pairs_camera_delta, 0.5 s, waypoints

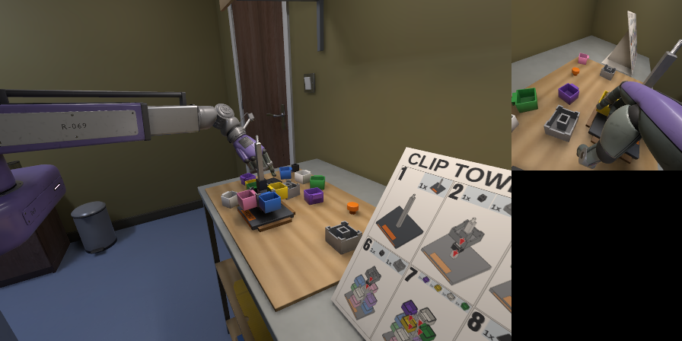R 37 -1 822, 43 78 46, 45 25 -86, 41, tips 15 6 122, 16 89 122, 6 36 86, -9 31 78, -18 32 70. Base. Camera 395, -10 -94 -34

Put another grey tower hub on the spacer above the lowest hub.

position x=+56 y=+19 z=+13 rotation rx=+0.2 ry=-4.4 rz=-1.7 grip=+1 thumb thumb_x=+0 thumb_y=+0 thumb_z=+0 index index_x=+0 index_y=+1 index_z=+0 middle middle_x=+0 middle_y=+0 middle_z=+0 ring ring_x=+0 ring_y=+0 ring_z=+0 little little_x=+0 little_y=+0 little_z=+0 | base forward=+0 left=+0 turn_left=+0.0
